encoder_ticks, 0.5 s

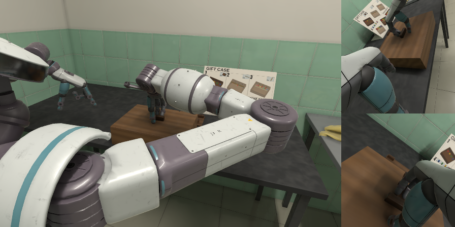R joints 134 54 -86 123 60 -84 72, 728 -166 894, 2 -2 -100, 100 -5 2, 52, tips 21 18 152, 30 91 154, 5 91 154. L joints 126 65 -67 127 95 -71 10, 612 162 957, 0 0 -100, -59 81 0, 84, tips 21 14 152, 21 -127 154, 9 -54 93. Torso joints 234. Base. Camera -124 -430 1334, 88 20 -43, 23 -97 3
3569,2661,1068,3446,2735,1092,2873,52,21,18,152,30,91,154,5,91,154,3478,2783,1287,3494,3132,1243,2166,84,21,14,152,21,-127,154,9,-54,93,234,0,0,2048

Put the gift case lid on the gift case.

3572,2661,1071,3447,2738,1089,2871,68,21,11,153,30,101,154,5,102,154,3478,2783,1287,3494,3132,1243,2167,84,21,14,152,21,-129,153,9,-54,93,234,0,0,2048
